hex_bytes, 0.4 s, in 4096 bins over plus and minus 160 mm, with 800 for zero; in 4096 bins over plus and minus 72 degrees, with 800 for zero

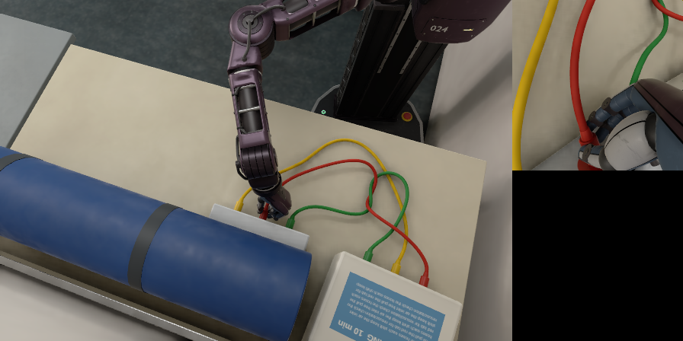R -20 836 168, -45 82 -35, 89 44 -10, 11, tips 13 29 105, 21 53 107, 5 53 107, -8 36 46, -18 35 42. Base. Camera 898, -5 95 31, 100 5 0

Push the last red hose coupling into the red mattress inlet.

800800800800800800A1E7F477E8068008527F28008747F78017EA83F7FA7FD8217FD8017FE
